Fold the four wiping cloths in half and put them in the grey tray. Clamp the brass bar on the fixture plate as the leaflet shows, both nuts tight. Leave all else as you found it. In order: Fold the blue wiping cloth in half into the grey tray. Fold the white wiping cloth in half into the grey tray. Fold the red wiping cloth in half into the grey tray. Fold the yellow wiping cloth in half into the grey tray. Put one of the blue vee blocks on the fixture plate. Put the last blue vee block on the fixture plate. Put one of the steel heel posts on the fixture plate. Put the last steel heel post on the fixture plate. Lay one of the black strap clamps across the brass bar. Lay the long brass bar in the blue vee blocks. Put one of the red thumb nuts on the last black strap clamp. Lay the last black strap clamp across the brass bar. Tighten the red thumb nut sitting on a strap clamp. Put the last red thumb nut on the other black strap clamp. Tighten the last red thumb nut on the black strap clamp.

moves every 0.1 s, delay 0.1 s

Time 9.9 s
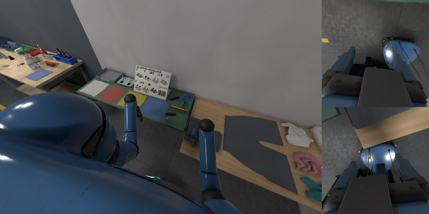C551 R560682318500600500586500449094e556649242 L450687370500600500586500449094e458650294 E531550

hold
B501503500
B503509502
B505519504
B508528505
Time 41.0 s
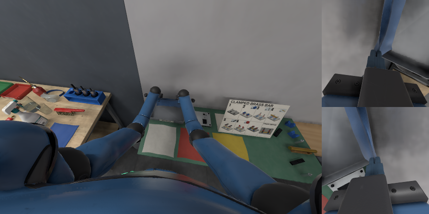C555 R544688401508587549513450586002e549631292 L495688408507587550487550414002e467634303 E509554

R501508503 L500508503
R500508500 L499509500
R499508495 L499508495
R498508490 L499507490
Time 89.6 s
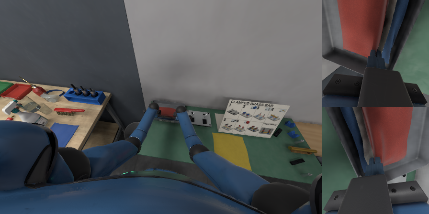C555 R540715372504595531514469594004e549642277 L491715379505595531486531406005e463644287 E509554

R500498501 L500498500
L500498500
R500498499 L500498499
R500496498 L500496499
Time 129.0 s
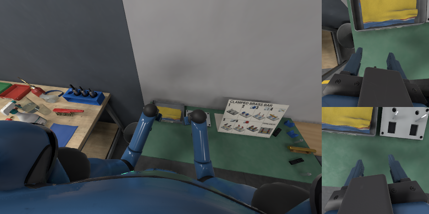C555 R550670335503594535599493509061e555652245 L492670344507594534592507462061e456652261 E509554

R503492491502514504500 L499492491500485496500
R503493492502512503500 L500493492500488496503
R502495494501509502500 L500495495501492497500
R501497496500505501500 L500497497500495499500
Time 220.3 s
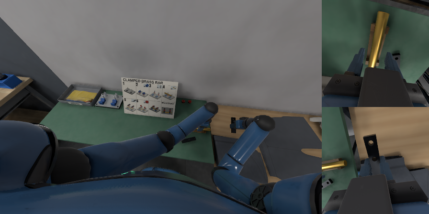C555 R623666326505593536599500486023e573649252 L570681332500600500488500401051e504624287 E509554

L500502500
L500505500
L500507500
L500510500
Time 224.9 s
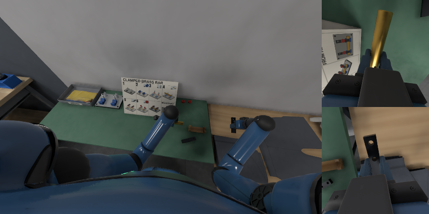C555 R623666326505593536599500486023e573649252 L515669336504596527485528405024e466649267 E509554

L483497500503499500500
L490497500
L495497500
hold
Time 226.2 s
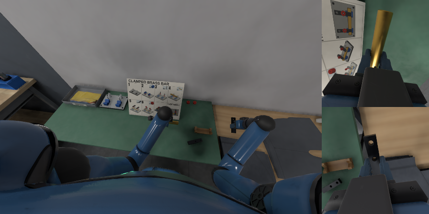C555 R623666326505593536599500486023e575649252 L509669336504595530486530406024e464651263 E509554

B505551500
B505556500
B506561500
B506564500
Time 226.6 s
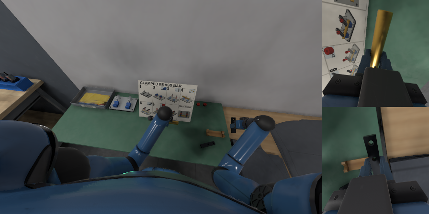C555 R623666326505593536599500486023e576649252 L508669337504595530486531406024e464651263 E509554

B507567500
B507569501
B507570501
B506570500
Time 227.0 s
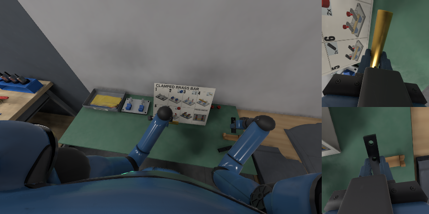C555 R623666326505593536599500486023e577649251 L509669336504595530486530406024e466651263 E509554

B506569500
B506568501
B506565501
B506562500
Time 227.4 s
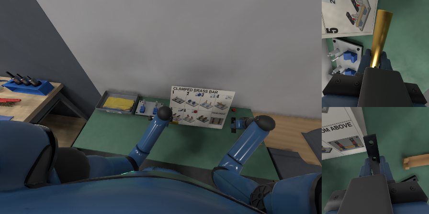C555 R624666326505593536599500486023e577649251 L509669337504595530486531406024e466651263 E509554

B506558500
B506554500
B505549500
B504543500
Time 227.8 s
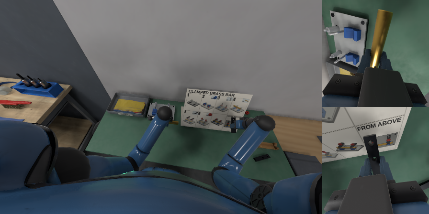C555 R624666326505593536599500486023e577649251 L509669336504595530486530406024e465651263 E509554

B503536500
B503529500
B502522500
B501515500
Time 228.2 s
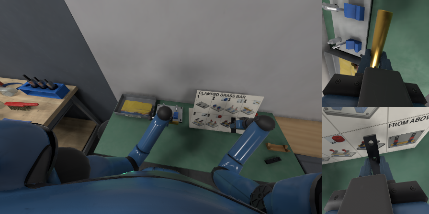C555 R624666326505593536599500486023e575649252 L509669336505595530486531406024e464651264 E509554

hold
hold
L502497498
hold
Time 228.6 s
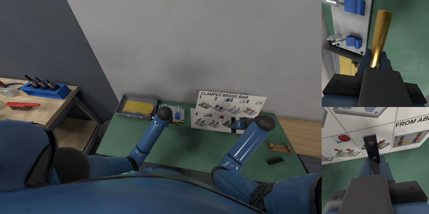C555 R624666326505593536599500486023e574649252 L509669336504595530486530406024e462651264 E509554

hold
hold
hold
hold
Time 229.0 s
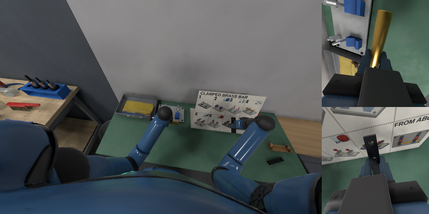C555 R624666326505593536599500486023e574649252 L509669336504595530486530406024e462651264 E509554

hold
L502498502499500500500
L503498506498500500500
L506499511496500501500
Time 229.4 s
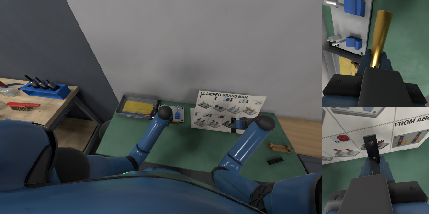C555 R623666326505593536599500486023e573649252 L509669338504596529486529405024e462651265 E509554

L508500515495500501500
L511500520494500501500
L512501523493500501500
L512501523492500501500
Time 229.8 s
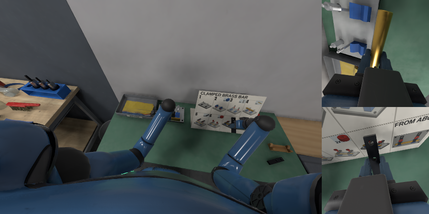C555 R623666326505593536599500486023e573649252 L513670345502598520486521403024e468648273 E509554

L511501522492500501500
L510502519493500500500
L508504516494500500500
L506506514495500500500
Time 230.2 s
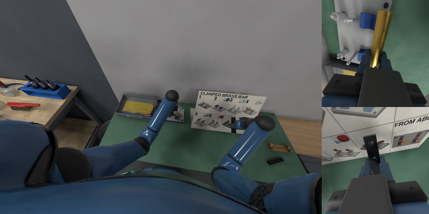C555 R623666326505593536599500486023e573649252 L518673354501600508485508401024e474641286 E509554

L505506512496500500500
L504507508496500501500
L503507506497500501500
L501508503
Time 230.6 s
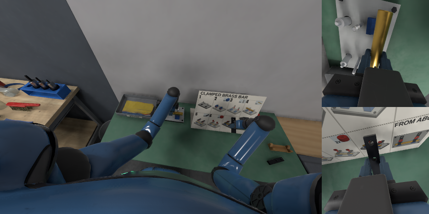C555 R623666326505593536599500486023e573649252 L520677360500600501485501401024e478637293 E509554

L500508501
L500507500500500499500
L500506500
L500505499500500500500
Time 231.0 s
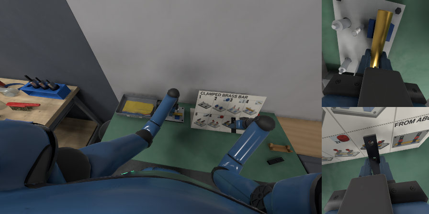C555 R623666326505593536599500486023e573649252 L521682361501600500485500401024e478636294 E509554

L500503499
L500501499
L500500499
hold
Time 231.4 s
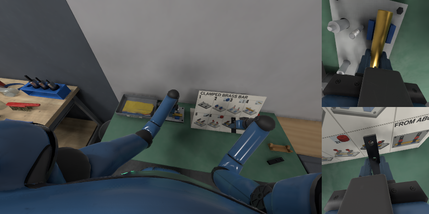C555 R623666326505593536599500486023e573649252 L521684361500600500485500401024e478636293 E509554

L499499499
hold
hold
hold
L499500499500500500522
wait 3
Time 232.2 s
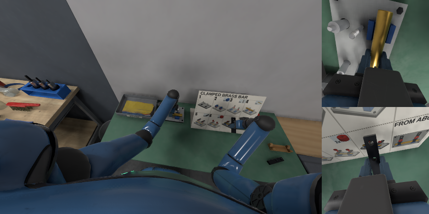C555 R623666326505593536599500486023e573649252 L521685361500600501485501401030e478636294 E509554

hold
hold
hold
hold
R494499499 L500496499
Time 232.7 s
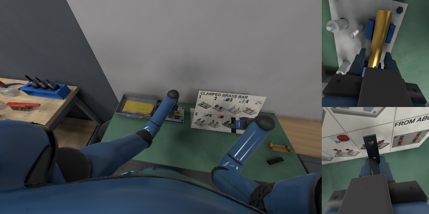C555 R623666326505593536599500486023e573649252 L520685361500600500485500401046e478636293 E509554

R488499499 L500492500
R479498499 L500486500501500500500
R470498499 L498481500502499500500
R462499499 L495479497503499500500
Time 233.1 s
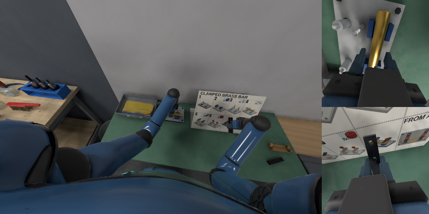C555 R617666325505593536599500486023e571650251 L520680361500600501485501401046e478636294 E509554

R457498500 L490480494504498499500
R455498501 L484484491505496499500
R454498502 L478487489506495499500
R454498503 L474490486507495498500
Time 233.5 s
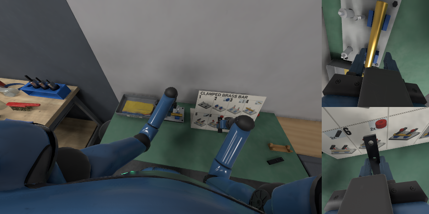C555 R598666326505593536599500486023e563652245 L515672358501600508490509401046e475639290 E509554

R454498503 L472492485507494498500
R455498504 L471493485507493498500
R456498505 L471493485507493498500
R456498507499500501500 L473495485506493498500
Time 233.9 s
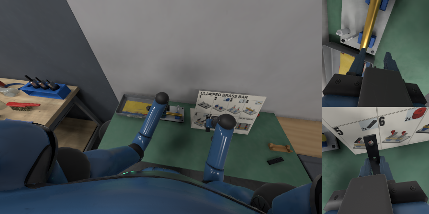C555 R578665328505593536599500486023e558653241 L503669352504598520500520402046e467646279 E509554

R456498509 L474496486506493498500
R457498512499500501500 L475497488505493498500
R458499515498500500500 L476497488505493497500
R459499516497500500500 L477498489505492497500
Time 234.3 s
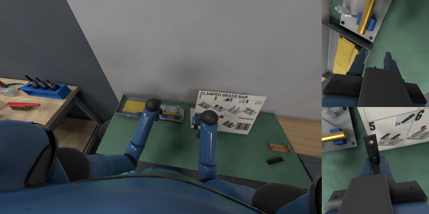C555 R559665332505594534599500485023e556652243 L492667346505596529511528405046e459651268 E509554

R461498517497500501500 L479498490504493498500
R467498520497500501500 L483498492503495498500
R474499522495500501500 L488499494502496498500
R482500526494500502500 L493499496
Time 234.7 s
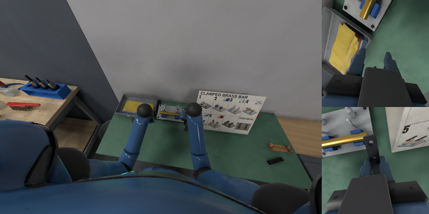C555 R543665340505596529599499485023e553650254 L483666342505594535521533408046e454652259 E509554

R487500529493500502500 L497500498500499500500
R489500530492499502500
R491500529493499501500
R493500526493500501500
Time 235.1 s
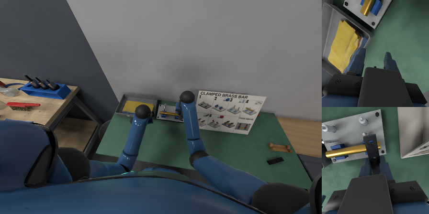C555 R537666353503599517599500486023e549645271 L482666341505593535523533408046e453653257 E509554

R494501522493500501500
R496504518494500501500
R498505514495500501500
R500505510495500501500
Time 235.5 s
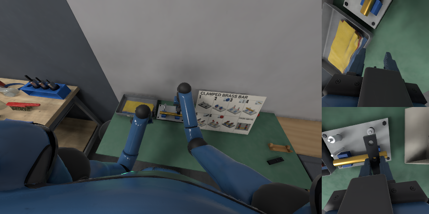C555 R535668362501600506599499485023e547637284 L482666341505593535523533408046e453653257 E509554

R501505506496500501500
R501504504497500501500
R501501503
R500500501499500500500
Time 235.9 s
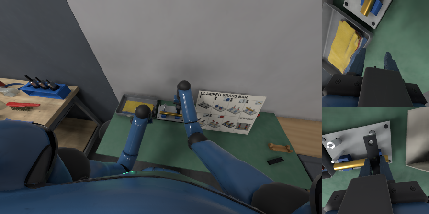C555 R535670365500600500599500485023e547634289 L482666341505593535523533408046e453653257 E509554

hold
hold
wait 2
R500500500
R500502500
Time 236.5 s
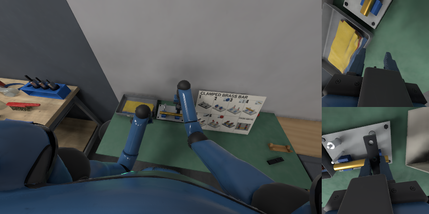C555 R535670365500600500599500485023e547633290 L482666341505593535523533408046e453653257 E509554

R500502499
R500502499
R500502500
R500503500
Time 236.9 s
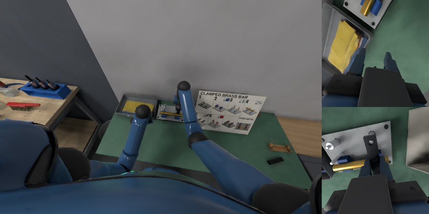C555 R535672365500600500599500485023e547633289 L482666341505593535523533408046e453653257 E509554

R500503500
R500502499
R500501499
hold
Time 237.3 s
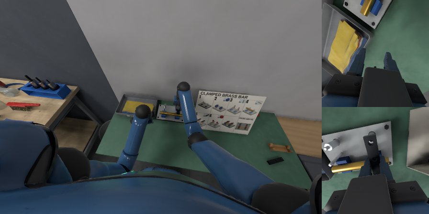C555 R535673365500600500599500485023e547634289 L482666341505593535523533408046e453653257 E509554

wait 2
R500500500
R500501500
R500501500
R500502500
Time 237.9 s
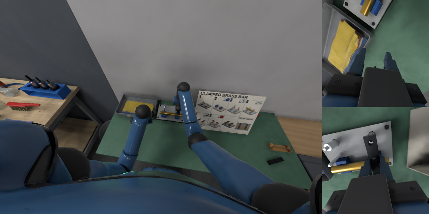C555 R535674365500600500599500485023e547634289 L482666341505593535523533408046e453653257 E509554

R500503499
R500503499
R500503500
R500503500
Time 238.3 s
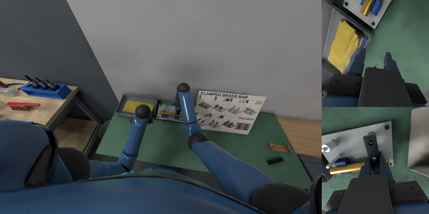C555 R535675365500600500599500485023e548634288 L482666341505593535523533408046e453653257 E509554

R500503500
R500503500
R500503500
R500502499
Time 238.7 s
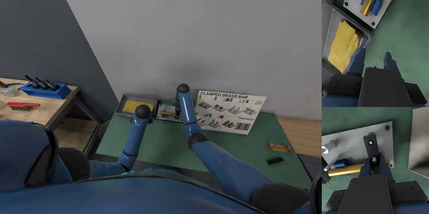C555 R535677365500600499599500485023e548634288 L482666341505593535523533408046e453653257 E509554

R500502499
hold
hold
R500501500
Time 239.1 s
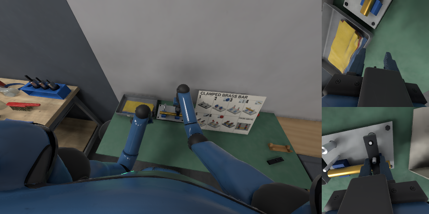C555 R535678366500600500599500485023e548634288 L482666341505593535523533408046e453653257 E509554

R500500500500500500519
hold
hold
hold
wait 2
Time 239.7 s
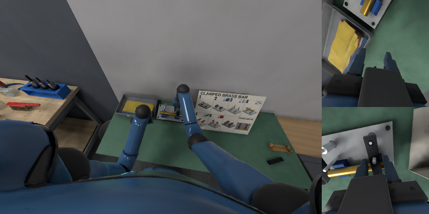C555 R535678365500600500599500485042e548634288 L482666341505593535523533408046e453653257 E509554

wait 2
R500497500501500500500
R500493500
R500489499501500500500
R500485498502500500500
